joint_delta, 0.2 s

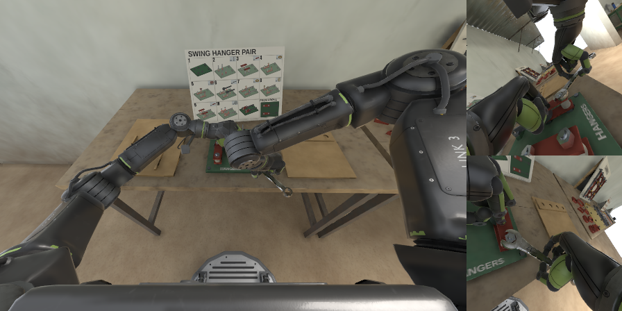R joints 107 16 -113 120 80 -101 152, 385 -99 29, -3 -4 -100, 63 -78 2, 4, tips 18 33 106, 21 59 108, 6 45 63, -10 43 56, -22 42 51. L joints 54 28 -56 83 120 -53 -66, 491 -31 45, 0 -62 -79, 0 79 -62, 0, tips 21 -44 80, 17 -46 124, 6 -44 74, -10 -40 66, -23 -39 60. Torso joints 328. Base. Head 0 50. Camera 98 0 462, 64 0 -77, 0 -100 0

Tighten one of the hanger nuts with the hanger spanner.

R519492485501516517508496t502523486i503477484m500500501r500500501l500500500 L494499495494494499494500t500500500i502509496m500501500r500500500l500500500 B500500500
